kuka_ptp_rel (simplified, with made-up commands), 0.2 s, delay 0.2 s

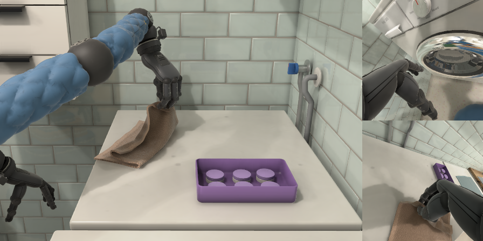R joints 123 5 -103 42 86 -110 118, 702 -167 947, -1 15 -99, 6 -99 -15, 4, tips 17 39 122, 25 59 124, 6 60 124, -13 56 121. L joints 15 1 -53 131 -25 -109 41, 364 18 665, -11 0 -99, -99 0 11, 96, tips 17 13 122, 29 -106 123, 6 -107 125, -18 -107 121. Torso joints 182. Camera 21 -908 1298, 66 65 -38, 71 -71 0

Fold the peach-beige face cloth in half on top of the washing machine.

R: PTP_REL {A1 0.06, A2 0.53, A3 0.08, A4 0.93, A5 0.04, A6 -0.05, A7 0.43}
R: GRIP(0.0)
